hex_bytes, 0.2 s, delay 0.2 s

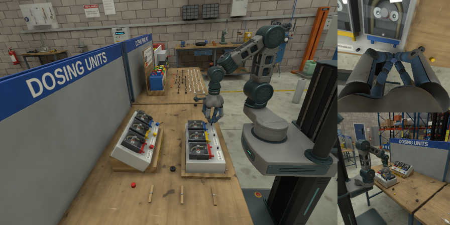R 222 496 840, 0 100 0, 64 0 77, 14, tips 0 -17 156, 17 0 157, 0 16 157, -16 0 158. Base. Camera 612, -2 46 89, 100 5 0

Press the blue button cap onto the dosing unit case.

7FE7FA83F800800800FFF800800800800800800800800800800800800800800800
